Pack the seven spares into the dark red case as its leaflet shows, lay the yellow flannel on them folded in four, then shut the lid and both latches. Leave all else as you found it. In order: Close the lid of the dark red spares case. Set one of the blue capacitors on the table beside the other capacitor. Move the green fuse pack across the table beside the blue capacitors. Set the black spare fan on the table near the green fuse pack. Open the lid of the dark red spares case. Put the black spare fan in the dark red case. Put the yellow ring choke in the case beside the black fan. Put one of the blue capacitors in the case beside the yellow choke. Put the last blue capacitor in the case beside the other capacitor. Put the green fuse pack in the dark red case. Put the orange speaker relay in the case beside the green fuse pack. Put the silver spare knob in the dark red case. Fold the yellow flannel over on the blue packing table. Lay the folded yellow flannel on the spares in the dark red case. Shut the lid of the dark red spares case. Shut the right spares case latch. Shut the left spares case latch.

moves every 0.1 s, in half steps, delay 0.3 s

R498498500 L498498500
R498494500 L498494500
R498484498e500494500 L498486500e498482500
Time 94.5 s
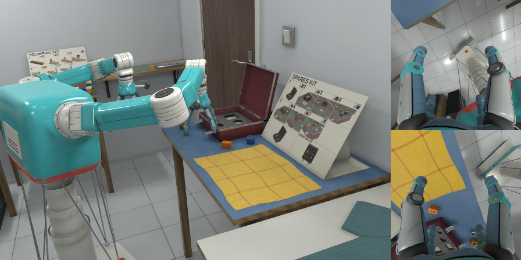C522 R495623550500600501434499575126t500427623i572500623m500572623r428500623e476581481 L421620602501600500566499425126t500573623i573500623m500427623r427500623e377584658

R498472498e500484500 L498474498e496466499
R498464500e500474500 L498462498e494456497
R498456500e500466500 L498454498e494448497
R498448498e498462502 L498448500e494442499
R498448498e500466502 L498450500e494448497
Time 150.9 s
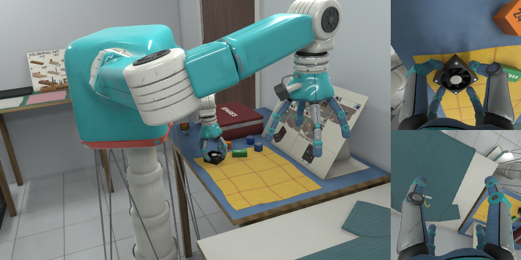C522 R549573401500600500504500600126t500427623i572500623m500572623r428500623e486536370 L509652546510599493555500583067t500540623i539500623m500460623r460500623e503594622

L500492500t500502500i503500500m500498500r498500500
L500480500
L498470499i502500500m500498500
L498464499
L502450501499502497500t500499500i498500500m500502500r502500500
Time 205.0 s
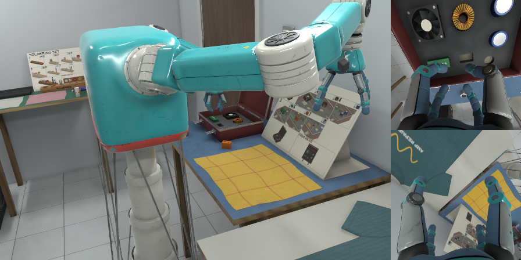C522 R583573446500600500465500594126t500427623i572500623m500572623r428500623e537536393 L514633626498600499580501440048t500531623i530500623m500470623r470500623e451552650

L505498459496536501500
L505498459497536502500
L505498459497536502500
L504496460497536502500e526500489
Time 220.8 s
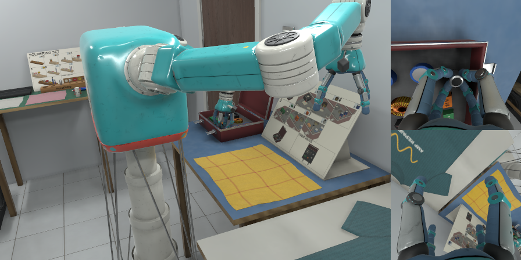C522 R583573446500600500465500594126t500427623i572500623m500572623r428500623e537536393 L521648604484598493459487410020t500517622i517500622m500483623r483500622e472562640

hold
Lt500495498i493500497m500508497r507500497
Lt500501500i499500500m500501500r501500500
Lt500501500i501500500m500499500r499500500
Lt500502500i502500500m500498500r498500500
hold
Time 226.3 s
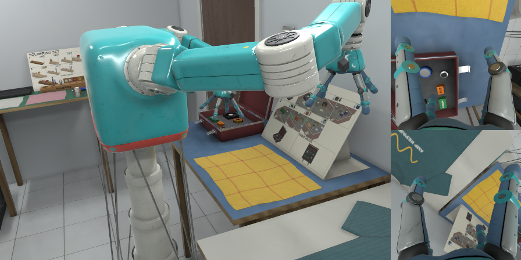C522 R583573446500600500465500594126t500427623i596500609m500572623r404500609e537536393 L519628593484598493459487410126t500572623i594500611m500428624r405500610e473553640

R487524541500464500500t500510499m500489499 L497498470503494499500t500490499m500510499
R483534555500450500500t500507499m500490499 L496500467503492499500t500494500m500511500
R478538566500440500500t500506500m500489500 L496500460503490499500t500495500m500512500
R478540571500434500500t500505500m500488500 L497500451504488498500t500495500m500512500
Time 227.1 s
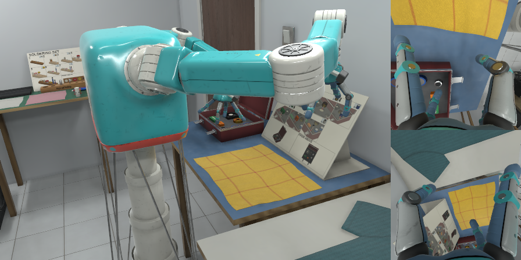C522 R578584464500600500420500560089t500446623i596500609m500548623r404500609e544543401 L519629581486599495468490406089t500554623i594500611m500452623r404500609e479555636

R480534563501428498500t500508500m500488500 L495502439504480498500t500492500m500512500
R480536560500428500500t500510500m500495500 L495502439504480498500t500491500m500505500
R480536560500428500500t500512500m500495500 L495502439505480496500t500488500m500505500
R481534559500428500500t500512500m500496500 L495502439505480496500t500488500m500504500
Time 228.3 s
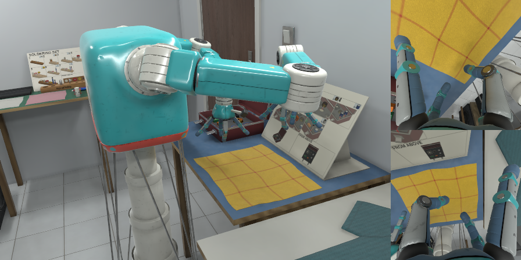C522 R566610505500600500448500415031t500476622i594500610m500520621r406500610e555559433 L517632541494600498513498401037t500527622i593500611m500477622r407500611e498564611

R484562549500428500500m500501500 L495502439502482497500i502500498r497500497
R487572541500430500500 L496504437502482497500i502500498
R488578528500436500500 L495510439502482497500r498500498
R492578516500444500500 L497518444502484497500
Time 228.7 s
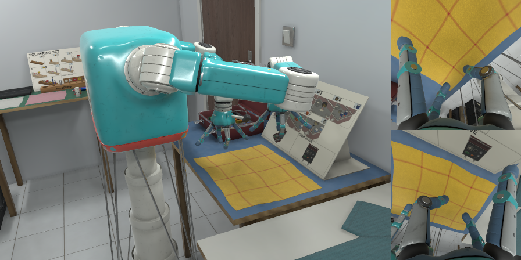C522 R562621518500600500500500400039t500473623i594500610m500526623r406500610e555563445 L516633527496600499528500404039t500527624i591500613m500474623r407500611e502567600

R496572507500464500500 L497522451502486497500i504500497r498500498
R499564502 L495524457501488498500r498500498
R498550499 L495528469499492497500r496500496
R497538501 L496532479499496497500i503500497
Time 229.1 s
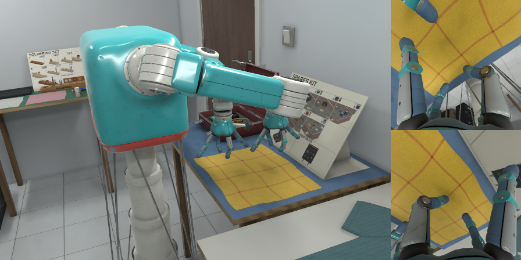C522 R560638524500600499543499410040t500473623i595500610m500527623r405500610e552570453 L516637514499600500540501409040t500527624i590500614m500473623r408500612e504571587

R498522499 L498532487i503500497
L498528492500498500500i503500497
L499524495
L499522497
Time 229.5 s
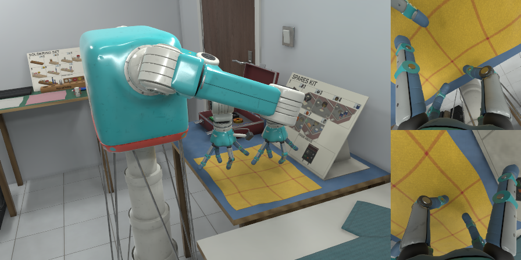C522 R560649524500600499545500411040t500473623i595500610m500527623r405500610e550576456 L515643508500600500545500411040t500527624i593500611m500473623r408500612e503575579

R497496501500498500500 L497514501
L497504501
hold
R500498500
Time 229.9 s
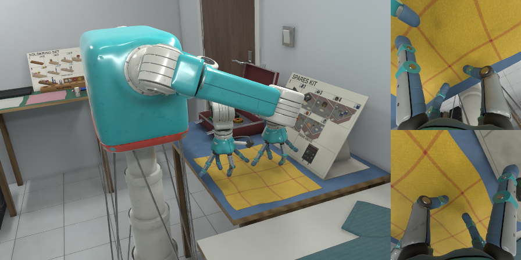C522 R560650524500600500545500411040t500473623i595500610m500527623r405500610e549577456 L515649508500600500546500411040t500527624i593500611m500473623r408500612e502578577

hold
hold
R498508499 L498508499
R498520499 L498520499
R498526499 L498526499
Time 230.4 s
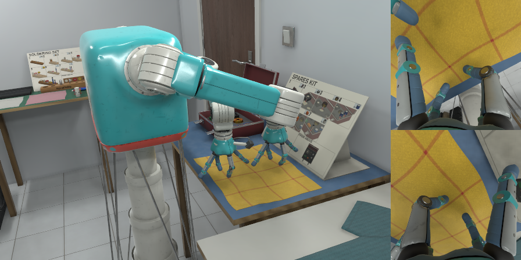C522 R560650524500600500546500411040t500473623i595500610m500527623r405500610e549577456 L515650508500600500546500411040t500527624i593500611m500473623r408500612e502578577

R499524497 L500524500
R499520497 L498520499
R498516499 L498516499
R499516497 L497514501t500501500
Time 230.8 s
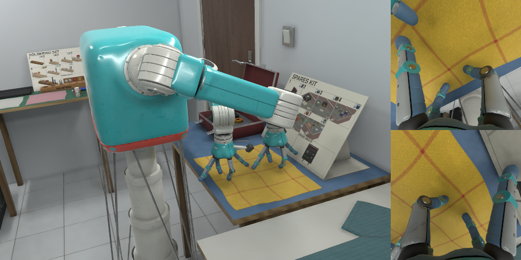C522 R560654524500600500546500411040t500473623i595500610m500527623r405500610e548579457 L515654508500600500546500411040t500527624i593500611m500473623r408500612e501580576

R499516497500500500500t500498501
Ri502500498m500501500r498500498
R500514496t500501500i501500499m500495499r499500499 Lt500502501m500499501
Rt500505499i499500501m500490497r501500501 Lt500498499i503500498m500504499r497500497
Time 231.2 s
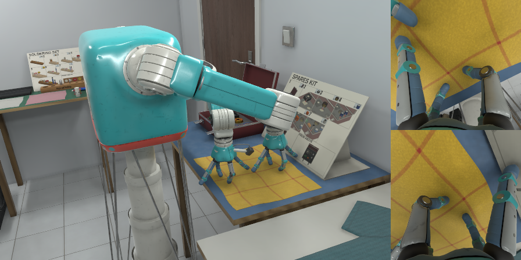C522 R560656524500600500546500411039t500475622i595500610m500527623r405500610e548580457 L516656507501600500546500411039t500525623i593500611m500473623r408500612e500581575

R500510496t500508497i496500503m500485495r504500503 L497508501t500494498i500500499m500509497r499500499
R501504494t500507498i494500504r506500504 L497504501t500491497i497500503m500513496r502500502
R503500495t500502500i494500505m500496499r506500504 Li495500504m500511497r504500503
Rt500489505i506500495m500512505r494500495 L498500503t500497500i495500504m500505499r504500503
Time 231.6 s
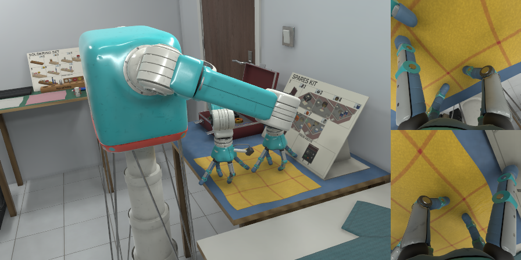C522 R560656525500600501546501411033t500477621i594500611m500524621r406500611e548580457 L516656507500600500546500411039t500525622i594500611m500473622r408500612e500581575

Rt500487505 Li495500504m500500501r504500503
Rt500485505 Lt500502502i494500504m500497502
Rt500487504i503500497m500507502 Lt500502502i497500502m500496502r499500499
Ri503500497 Lt500503502i501500499m500496502r497500498
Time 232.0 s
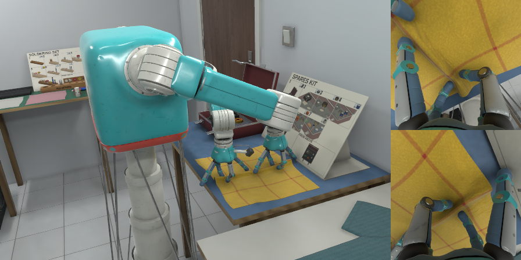C522 R560656524500600501546500411020t500483619i589500614m500517619r411500614e548580457 L515657507500600500546500411018t500517619i590500614m500485619r412500615e500582575

R500498500500500500500t500490503m500505501 L500498500t500502502i502500499r496500497
Rt500490503i501500499m500504501 Lr495500496
Rm500501501 Li501500499m500499501
Rt500495501i499500501m500499500 Li504500497
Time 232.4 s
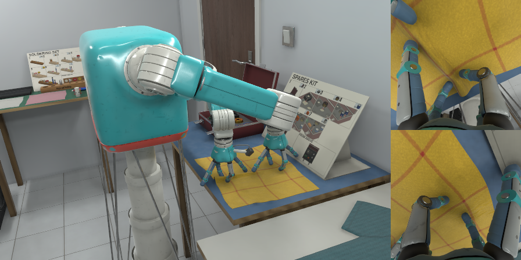C522 R561656524500600501546501411038t500474623i595500609m500526623r404500609e548579457 L515656507500600500546500411021t500517620i586500617m500482620r414500617e500582576

Rt500497501i500500501
Rt500507499m500494499 Lt500496499m500508497
Rt500508499 Lt500487493i502500499m500521488
R498502499t500508499m500495500 Lt500478486i498500501m500531477r499500499
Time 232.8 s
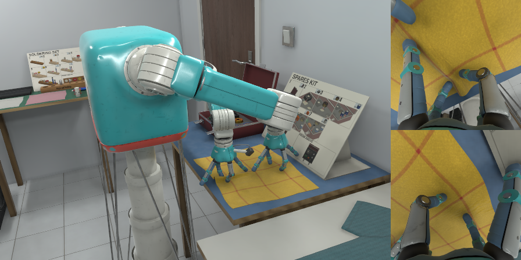C522 R561655524500600501546501411046t500469624i596500608m500528624r404500609e548579456 L515656507500600500546500411022t500517621i587500616m500482621r412500615e500582576

Rt500507499i501500499m500495500 Lt500481488i496500503m500526481r501500501
Rt500506500m500495500 Li494500504m500519487r502500501
Rt500505500m500495500 Li494500504r501500501
Rt500505500m500495500 Lt500485490m500520485r501500501
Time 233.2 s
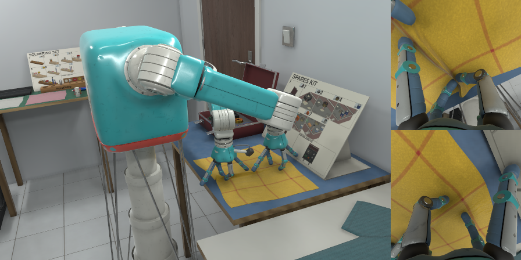C522 R561655525500600501546501411034t500475623i595500610m500523623r404500609e548579456 L515656508500600500546500411000t500507616i590500614m500495614r412500615e500582575

Rt500505500m500495500 Lt500483489i496500502m500521484r503500502
Rt500505500m500495500 Lt500481488i496500502m500522483r502500501
Rt500505500m500495500 Lt500480487i496500502m500523482
Rt500505500m500495500 Lt500480486i496500502m500524481
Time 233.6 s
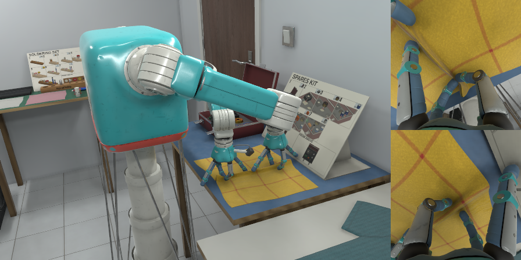C522 R561655525500600501546501411022t500482623i595500610m500518623r404500609e548579457 L515656507500600500546500411000t500508618i584500618m500496615r414500617e500582575

Rt500505500m500495500 Lt500479486i496500502m500525480
Rt500505500m500495500 Lt500479485m500526479
Rt500505500m500495500 Lt500479484i497500501m500527478
Rt500505500m500495500 Lm500528476
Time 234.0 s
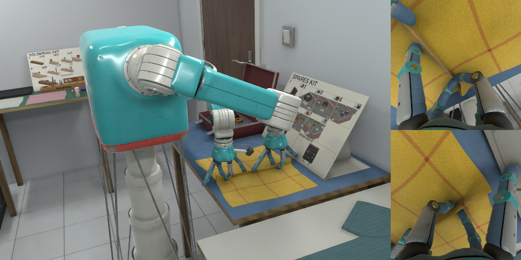C522 R561655525500600501546501411010t500488623i595500610m500512623r404500609e548579457 L515656507500600500546500411000t500506620i579500620m500495617r419500620e500581576

Rt500505500m500495500 Lt500479483
Rt500506500m500493501
Rt500503498m500496498
Rt500515491i500500499m500479487r502500502
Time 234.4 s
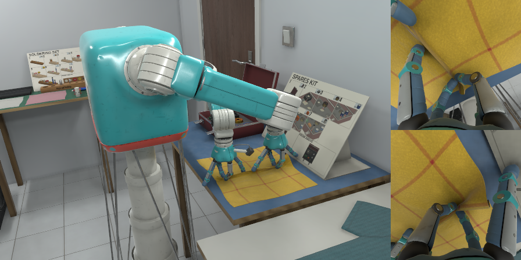C522 R561655525500600501546501411001t500494624i595500610m500508624r404500609e548579457 L515656507500600500546500411000t500506621i576500622m500495619r420500620e500581576

Rt500527481i498500502m500466472r505500504
Rt500532474i495500504m500459460
Ri495500504r505500504
Ri495500504r505500504
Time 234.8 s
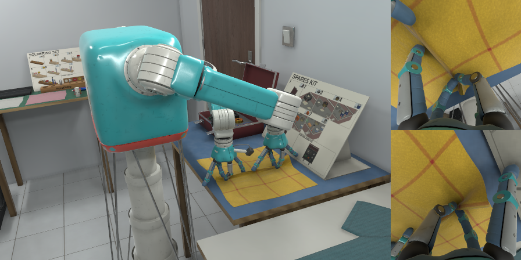C522 R561655524500600501546501411000t500494625i594500610m500507625r404500609e548579457 L516656507500600500546500411000t500506620i576500622m500495619r420500620e500581576

Ri495500503m500460461r505500504
Rr506500504
Ri497500502r505500503
Ri495500503r504500503
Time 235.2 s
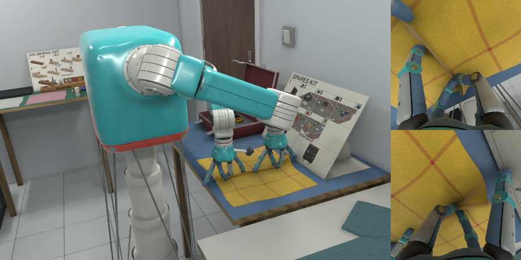C522 R561655525500600501546501411000t500495624i589500615m500507624r410500614e548579457 L516656507500600500546500411000t500506620i576500622m500495619r420500620e500581576

Ri495500503r505500503
Ri497500502r503500502
R499502497i498500501r501500500
R498494496r501500500
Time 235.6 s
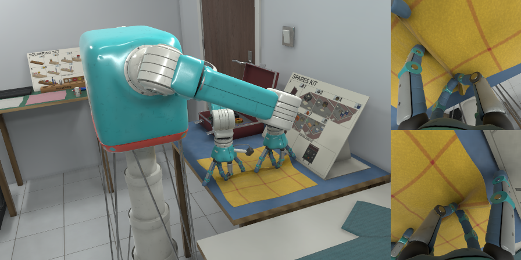C522 R561655525500600501546501411000t500495624i584500618m500507624r416500618e548579457 L516656507500600500546500411000t500506620i576500622m500495619r420500620e500581576

R496486495t500530476m500460462r500500499
R497484498t500518485i504500497m500472476r496500498
Rt500494497i510500493m500499494r490500494
Rt500474501i514500490m500522499r488500492
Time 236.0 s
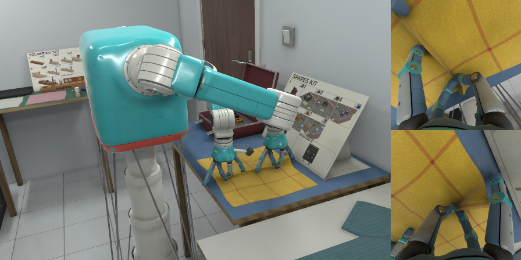C522 R560655524500600501546500411000t500496624i580500620m500507624r419500620e548579456 L516656507500600500546500411000t500506620i576500622m500495619r420500620e500581576

R500498500t500476500m500527500r489500492
Rt500478500i507500495m500525502
Rt500491499i504500497m500512500r497500497
Rt500497500i503500498m500504500r497500497
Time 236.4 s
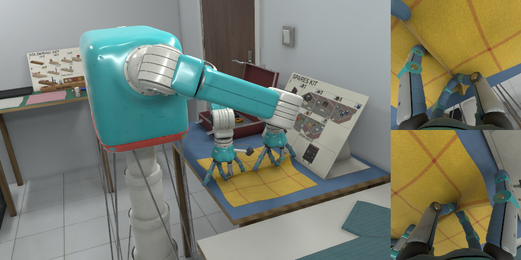C522 R560653524500600501546500411007t500488623i588500615m500509621r411500614e549578456 L516656507500600500546500411000t500506620i576500622m500495619r420500620e500581576

hold
hold
hold
R498506499
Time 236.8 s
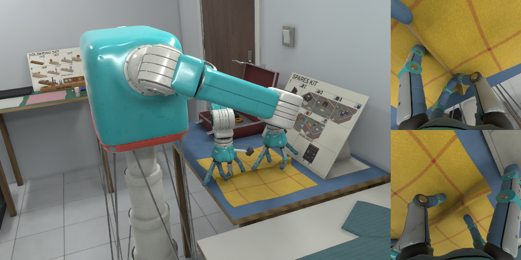C522 R560653524500600501546501411050t500468623i596500608m500532623r407500611e549578456 L516656507500600500546500411000t500506620i576500622m500495619r420500620e500581576

R498512499
R498514499
R500512500
R498510499
hold
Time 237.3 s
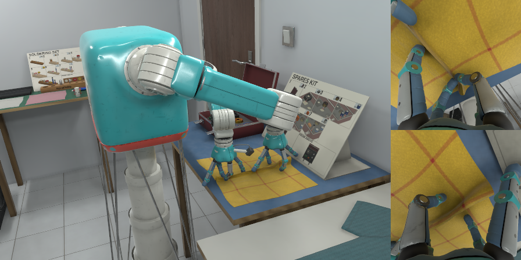C522 R560655524500600501546501411050t500468623i596500609m500532623r406500611e548579456 L516656507500600500546500411000t500506620i576500622m500495619r420500620e500581576

hold
Rt500503501m500496501
hold
Rt500504501
R500510496t500505500m500495500
Rt500505500m500495500
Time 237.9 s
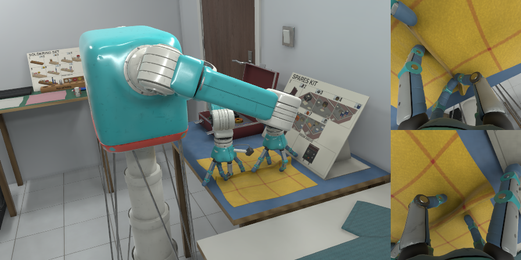C522 R560656524500600501546501411049t500470623i596500609m500532623r406500611e548580456 L515656507500600500546500411000t500506620i576500622m500495619r420500620e500581575

Rt500505500m500495500r498500498
Rt500504500m500496500
Rt500504500m500496500
Rt500504501m500496501
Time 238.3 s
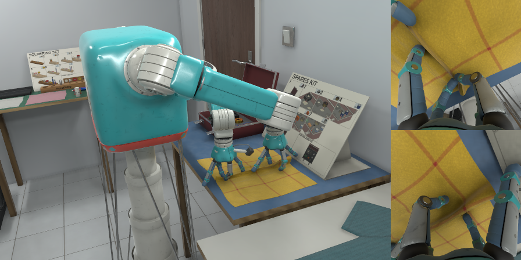C522 R560655525500600501546501411040t500474623i596500609m500528623r406500611e548580456 L515656507500600500546500411000t500506620i576500622m500495619r420500620e500581575

Rr497500497
Rt500503501m500496501
Rt500504500m500495500
Rt500505500m500495500
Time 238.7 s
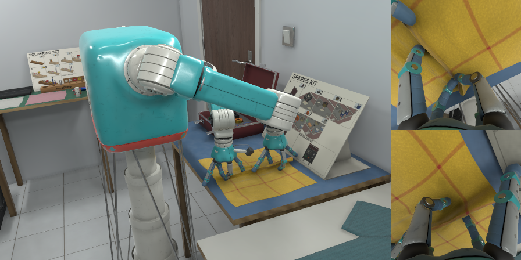C522 R560656525500600501546501411030t500480623i596500609m500523623r407500611e548580456 L515656507500600500546500411000t500506620i576500622m500495619r420500620e500581575

Rm500496500
Rt500503501m500496501
Rt500503501m500497501
Rt500503501m500497501
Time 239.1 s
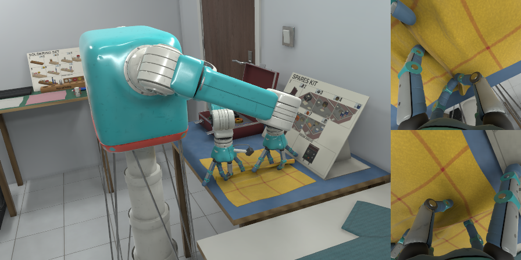C522 R560656525500600501546501411020t500485622i596500609m500518623r407500611e548580456 L515656507500600500546500411000t500506620i576500622m500495619r420500620e500581575

Rt500503501m500496501
Rt500503501m500496501
Rt500503501m500496501
Rt500504501m500496501
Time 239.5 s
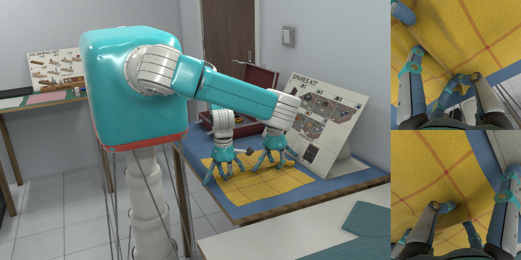C522 R560656525500600501546501411009t500490622i596500609m500513623r407500611e548580456 L515656507500600500546500411000t500506620i576500622m500495619r419500620e500581575

Rt500499500m500495500
Rt500506497m500490495r497500497
Rt500517489i498500502m500476483r499500499
Rt500527480i495500504m500466469r502500501
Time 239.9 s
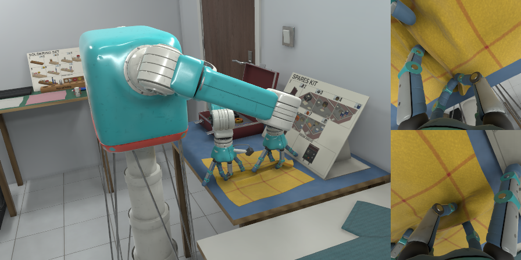C522 R560655525500600501546501411001t500495623i596500609m500509623r407500611e548579456 L515656507500600500546500411000t500506620i576500622m500495619r419500620e500581575

Rt500528477i493500506m500464465r504500503
Rr504500503
Rt500527478i495500504m500464466r503500502
Ri495500504
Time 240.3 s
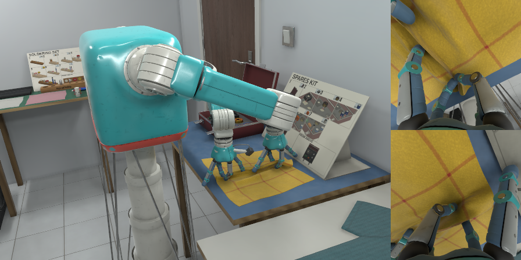C522 R560655525500600501546501411000t500495623i593500612m500508623r410500614e548580456 L515656507500600500546500411000t500506620i576500622m500495619r419500620e500581575

hold
Rr499500499
hold
Ri499500501
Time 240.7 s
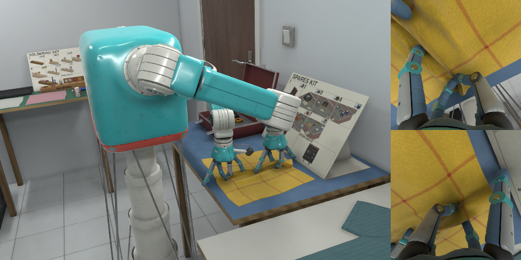C522 R560655525500600501546501411000t500495623i587500616m500508623r417500619e548580456 L515656507500600500546500411000t500506620i576500622m500495619r419500620e500581575

hold
R499498495 L500490500
R500482496496500500500 L500474500500500500500
R500454496 L501452498
R500428496 L501432494
R502416489 L502418489
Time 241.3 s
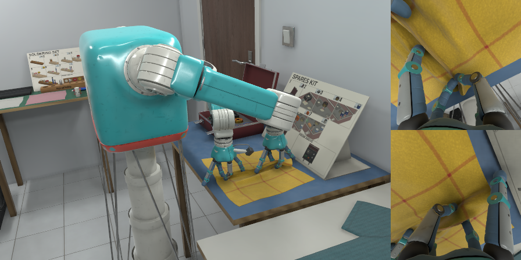C522 R560655524500600501546501411000t500495623i584500618m500508623r419500620e548579456 L515655508500600500546500411000t500506620i576500622m500495619r419500620e500581576

R501410487 L504412486
R501408487 L506410487
R503410488 L506410487
R502418489 L502418489
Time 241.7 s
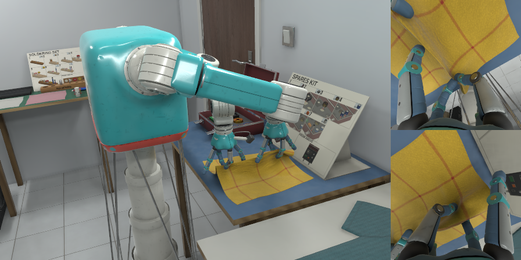C522 R561642523501600499546499411000t500495623i584500618m500508623r419500620e551572453 L516642506500600500546500411000t500506620i576500622m500495619r419500620e504574577

R500428493 L501428491
R500442496500502500500 L500444496
R499454497 L499456497
R498472499 L499472497
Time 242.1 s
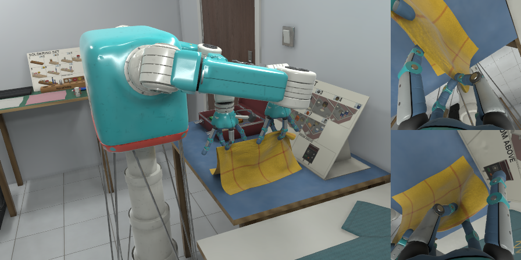C522 R561624520501600499546499411000t500495623i584500618m500508623r419500620e555562449 L517623504500600500546500411000t500506620i576500622m500495619r419500620e507564576

R498486499
hold
L497498501
hold
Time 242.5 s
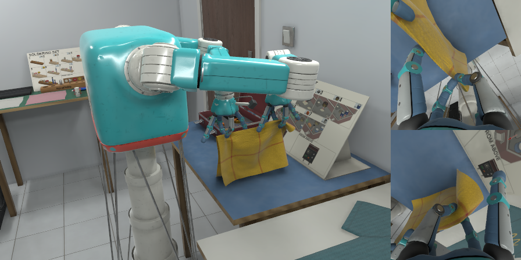C522 R561614519501600499546499411000t500495623i584500618m500508623r419500620e556557448 L517614503500600500546500411000t500506620i576500622m500495619r419500620e508559575

hold
hold
R497498501
R496496500
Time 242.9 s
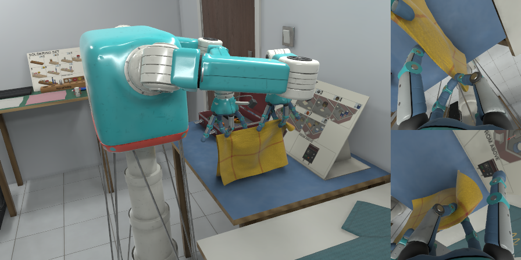C522 R561614519501600499546499411000t500495623i584500618m500508623r419500620e556557448 L517614503500600500546500411000t500506620i576500622m500495619r419500620e508559575

hold
hold
hold
hold
